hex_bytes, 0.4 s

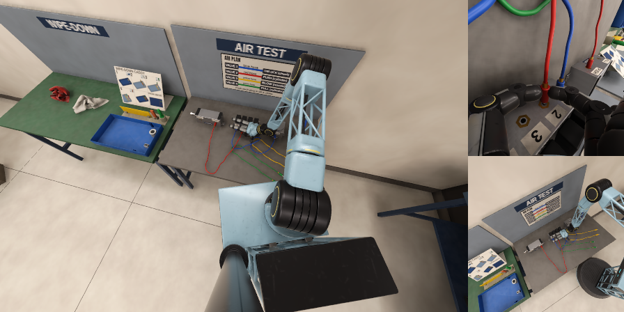R 58 1049 740, -67 66 35, -66 -74 13, 7, tips 0 -18 157, 30 126 155, 0 13 160, -30 125 156. Camera 1093, 0 89 45, 100 0 0

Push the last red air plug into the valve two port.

78B7F881B7F38077DBFFF800800800800800800800800800800800800
